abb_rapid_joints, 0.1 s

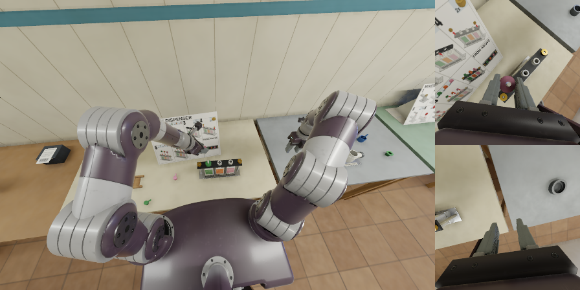R joints 41 20 37 83 0 40 145, 368 -455 1068, 0 0 -100, -10 -99 0, 38. L joints -15 3 48 101 81 22 61, 425 6 1091, 28 -46 -84, -85 -53 0, 32. Torso joints 845. Base. Camera 13 -11 1710, 56 -8 -82, -14 -99 0
T_ROB_R: MoveAbsJ [41.0,19.9,36.5,83.5,0.2,40.3,144.8], vmax, fine, tool0;
T_ROB_R: g_MoveTo 38.3;
T_ROB_L: MoveAbsJ [-14.9,2.7,47.9,101.0,80.9,21.9,61.2], vmax, fine, tool0;
T_ROB_L: g_MoveTo 32.0;
Set_torso [845.5];
Set_base [0.0,0.0,0.0];

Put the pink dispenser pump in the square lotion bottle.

T_ROB_R: MoveAbsJ [41.0,19.9,36.5,83.5,0.3,40.4,144.7], vmax, fine, tool0;
T_ROB_L: MoveAbsJ [-22.4,6.4,44.2,99.5,77.9,22.7,64.2], vmax, fine, tool0;
T_ROB_L: g_MoveTo 22.0;
Set_base [0.0,0.1,0.0];
